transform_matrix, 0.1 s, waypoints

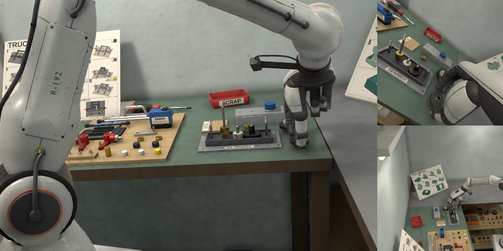R 528 -359 31, 2 0 -100, 98 19 2, 49, tips 22 32 177, 34 102 178, 9 102 178, -14 57 94, -30 55 85. Base. Camera -377 -433 400, 88 33 -34, 32 -94 -11
matrix: -0.193 0.981 0.017 0.528 0.981 0.193 0.000 -0.359 -0.003 0.016 -1.000 0.031; gripper: 0.049; thumb: 0.022 0.032 0.177; index: 0.034 0.102 0.178; middle: 0.009 0.102 0.178; ring: -0.014 0.057 0.094; little: -0.030 0.055 0.085
base: 0.000 0.000 0.000

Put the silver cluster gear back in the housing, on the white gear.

matrix: -0.192 0.981 0.018 0.528 0.981 0.192 -0.004 -0.359 -0.007 0.017 -1.000 0.027; thumb: 0.022 0.031 0.177; index: 0.033 0.101 0.178; middle: 0.009 0.101 0.178; ring: -0.014 0.057 0.093; little: -0.030 0.056 0.084
